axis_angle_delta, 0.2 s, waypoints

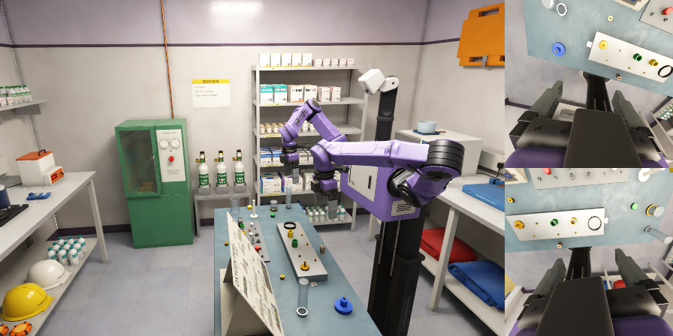R 379 -170 314, -10 0 -100, 0 -100 0, 94. L 378 170 313, -10 0 -99, 0 -100 0, 94. Base. Camera 850 1047 792, -22 -92 -32, -97 23 -1

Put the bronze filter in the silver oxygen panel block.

right position: 0.0 0.0 0.0; rotation: 0.11 0.99 0.06 0.7
left position: -0.2 -1.0 -1.0; rotation: -0.99 0.07 -0.09 0.8
base: 0.0 0.0 0.1
